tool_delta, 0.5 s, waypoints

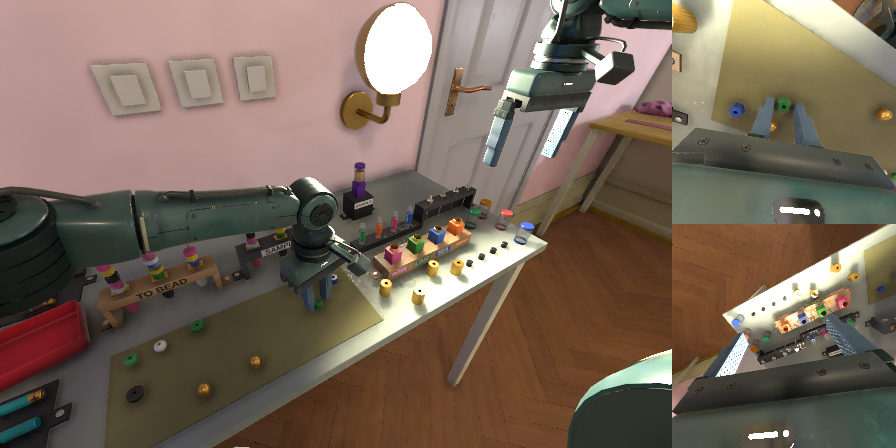R 303 177 436, 0 100 0, -96 0 -30, 110. L -35 422 341, 0 100 1, -72 1 -69, 28. Base. Camera 1208, 0 59 81, 100 0 0

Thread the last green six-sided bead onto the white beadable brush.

L500500509500500500500 B500500500
